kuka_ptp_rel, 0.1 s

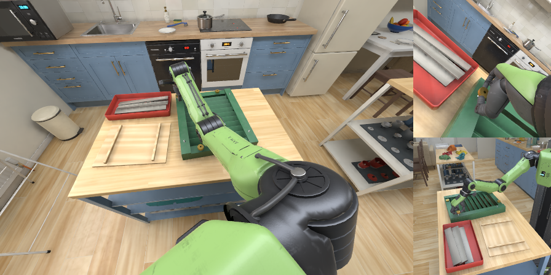R joints 56 11 58 -78 11, 735 -290 67, 0 0 -100, 95 -31 0, 9, tips 18 30 106, 18 64 108, 6 45 64, -10 42 56. Torso joints 642. Base. Head -35 52. Camera 112 -43 540, 51 -35 -79, -57 -82 0

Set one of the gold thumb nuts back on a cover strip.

PTP_REL {A1 -0.31, A2 0.02, A3 0.06, A4 0.24, A5 0.05}
GRIP(0.0)
